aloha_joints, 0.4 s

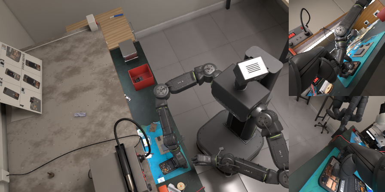R joints 84 26 -101 89 101 -36 -25, 515 36 3, 3 10 -99, 19 98 10, 7, tips 14 27 85, 14 56 91, 5 37 62, -8 34 55, -18 33 50. L joints 44 63 -63 131 20 -23 47, 465 79 82, 43 -45 -79, -54 57 -62, 0, tips 18 -37 68, 15 -38 104, 5 -37 63, -8 -34 56, -19 -32 50. Torso joints 565. Base. Camera 789 432 1657, -20 -49 -85, -78 61 -16
[0.768, 1.093, -1.103, 2.289, 0.350, -0.407, 0.826, 0.00, 0.018, -0.037, 0.068, 0.015, -0.038, 0.104, 0.005, -0.037, 0.063, -0.008, -0.034, 0.056, -0.019, -0.032, 0.050, 1.466, 0.453, -1.760, 1.556, 1.763, -0.624, -0.429, 0.08, 0.014, 0.027, 0.085, 0.014, 0.056, 0.091, 0.005, 0.037, 0.062, -0.008, 0.034, 0.055, -0.018, 0.033, 0.050, 0.565, 0.000, 0.000, 0.000]

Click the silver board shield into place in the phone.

[0.770, 1.096, -1.101, 2.296, 0.352, -0.412, 0.827, 0.00, 0.018, -0.037, 0.068, 0.015, -0.038, 0.104, 0.005, -0.037, 0.063, -0.008, -0.034, 0.056, -0.019, -0.032, 0.050, 1.495, 0.463, -1.740, 1.583, 1.771, -0.653, -0.403, 0.11, 0.014, 0.023, 0.090, 0.015, 0.055, 0.091, 0.005, 0.037, 0.063, -0.008, 0.034, 0.055, -0.018, 0.033, 0.050, 0.564, 0.000, 0.000, 0.001]
